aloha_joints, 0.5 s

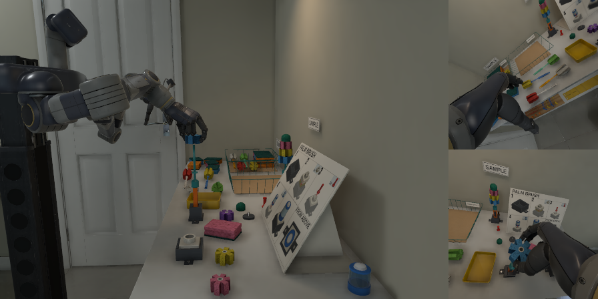R joints 34 100 -77 111 63 -86 107, 495 -53 1057, 15 35 -93, 93 -37 1, 47, tips 14 15 124, 24 77 126, 6 78 125, -10 41 59, -22 40 54. L joints -82 -66 147 121 87 -113 7, 292 407 1070, 0 0 -100, -100 0 0, 96, tips 15 12 123, 21 -106 124, 4 -106 125, -13 -107 122, -28 -104 102. Torso joints 535. Base. Camera 572 -1153 1204, 3 98 -17, 100 -3 -2
[-1.434, -1.157, 2.565, 2.105, 1.517, -1.978, 0.121, 1.00, 0.015, 0.012, 0.123, 0.021, -0.106, 0.124, 0.004, -0.106, 0.125, -0.013, -0.107, 0.122, -0.028, -0.104, 0.102, 0.598, 1.745, -1.341, 1.942, 1.095, -1.500, 1.867, 0.49, 0.014, 0.015, 0.124, 0.024, 0.077, 0.126, 0.006, 0.078, 0.125, -0.010, 0.041, 0.059, -0.022, 0.040, 0.054, 0.535, 0.000, 0.000, 0.000]

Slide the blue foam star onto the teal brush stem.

[-1.434, -1.157, 2.566, 2.104, 1.517, -1.979, 0.122, 1.00, 0.015, 0.012, 0.123, 0.021, -0.106, 0.124, 0.004, -0.106, 0.125, -0.013, -0.107, 0.122, -0.028, -0.104, 0.102, 0.594, 1.722, -1.368, 1.949, 1.062, -1.487, 1.881, 0.34, 0.015, 0.021, 0.124, 0.023, 0.074, 0.125, 0.006, 0.075, 0.125, -0.010, 0.040, 0.059, -0.021, 0.040, 0.053, 0.535, 0.000, 0.000, 0.000]
